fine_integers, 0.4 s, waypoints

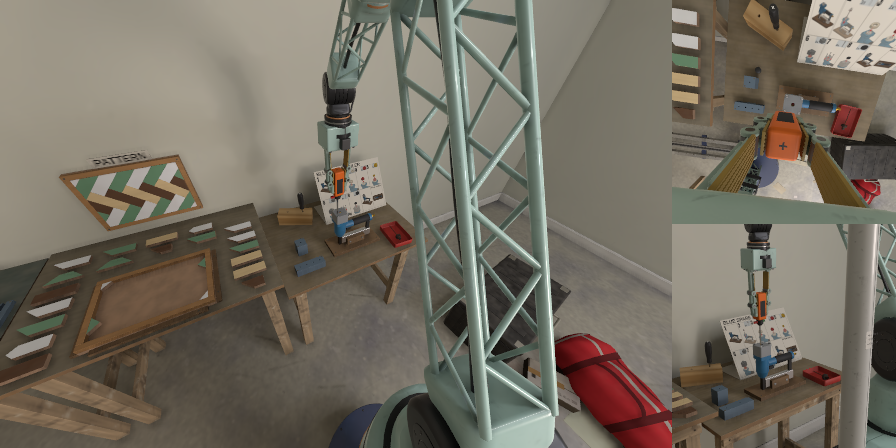R 806 -60 386, 1 0 -100, 16 -99 0, 41. Base. Head -18 41. Camera 63 184 866, 72 -23 -66, -30 -95 0
80584,-5976,38628,31308,2598,152,4137,0,0,0,-3097,7191

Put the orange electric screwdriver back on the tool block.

92370,1700,41690,30079,9205,106,3250,-10,20,2,-3110,7186
